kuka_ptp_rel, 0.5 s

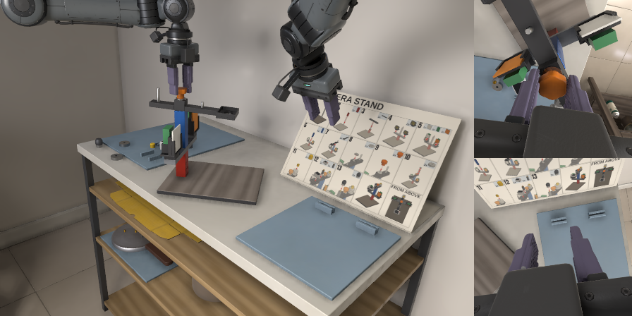R joints -11 65 -43 119 -2 -47 73, 350 -311 277, 53 0 -85, 0 -100 0, 43. L joints -21 10 -29 119 -22 -96 -37, 237 81 277, 0 0 -100, -100 -1 0, 34. Torso joints 761. Base. Camera -358 -756 511, 65 65 -39, 72 -69 4

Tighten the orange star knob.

R: PTP_REL {A1 0.02, A2 -0.05, A3 -0.01, A4 -0.01, A5 0.00, A6 -0.02, A7 -0.02}
L: PTP_REL {A1 -1.41, A2 -6.04, A3 7.69, A4 -0.99, A5 -20.50, A6 -0.84, A7 -45.39}
L: GRIP(28.5)
